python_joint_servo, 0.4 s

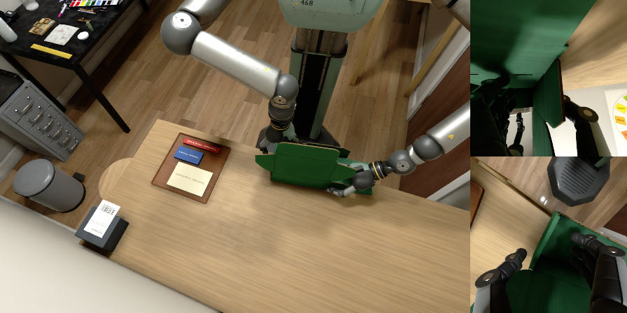R joints 91 19 -111 108 -71 -5 53, 433 -59 933, -1 -1 -100, -57 82 0, 72, tips 0 -46 145, 23 44 146, 0 44 146, -23 44 147. L joints 60 58 -110 97 0 13 -46, 503 139 862, 32 -77 -55, 95 30 13, 52, tips 0 8 143, 23 -68 142, 0 -62 147, -23 -62 147. Torso joints 834. Base. Camera 915 12 1774, -43 -22 -88, -29 95 -9
right.servo_j([1.583, 0.327, -1.934, 1.878, -1.233, -0.090, 0.928])
right.gripper.move(0.072)
right.move_thumb(0.000, -0.046, 0.145)
right.move_index(0.023, 0.044, 0.146)
right.move_middle(0.000, 0.044, 0.146)
right.move_ring(-0.023, 0.044, 0.147)
left.servo_j([1.042, 1.006, -1.912, 1.700, 0.003, 0.234, -0.798])
left.gripper.move(0.052)
left.move_thumb(0.000, 0.008, 0.143)
left.move_index(0.023, -0.068, 0.142)
left.move_middle(0.000, -0.062, 0.147)
left.move_ring(-0.023, -0.062, 0.147)
torso.move(0.834)
base.move(0.000, 0.000, 0.000)

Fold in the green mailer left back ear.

right.servo_j([1.612, 0.248, -1.964, 1.837, -1.199, -0.058, 0.537])
right.move_thumb(0.000, -0.045, 0.145)
left.servo_j([1.032, 0.994, -1.917, 1.683, 0.001, 0.229, -0.806])
left.move_thumb(0.000, 0.007, 0.143)
left.move_index(0.023, -0.069, 0.142)
torso.move(0.832)
